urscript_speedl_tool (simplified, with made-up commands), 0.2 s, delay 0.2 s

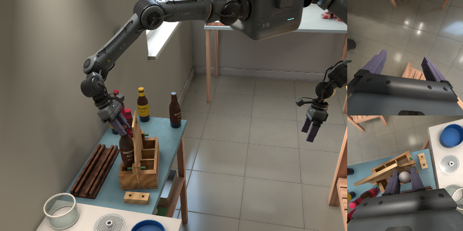R -243 800 1115, 45 88 -13, -26 0 -96, 30. L 524 953 1227, -29 94 -20, 12 25 96, 94. Camera 1074, -3 56 83, 100 6 0

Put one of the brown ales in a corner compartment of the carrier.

right: speedl(in_tool([-0.010, 0.000, 0.021, 0.00, 0.00, 0.00]), a=5)
right: rq_move(206)
left: speedl(in_tool([0.000, 0.000, 0.000, 0.00, 0.00, 0.00]), a=5)
left: rq_move(0)
